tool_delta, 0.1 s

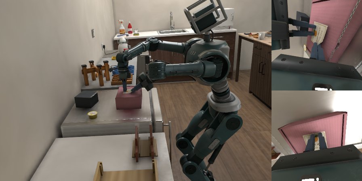R -108 528 1444, 0 100 -1, 5 1 100, 15. L -53 524 1404, -83 56 5, 56 83 -4, 0. Base. Camera 671, -3 35 94, 100 7 0

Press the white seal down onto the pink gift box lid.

R500500503 L500497500500500500501 B500500500
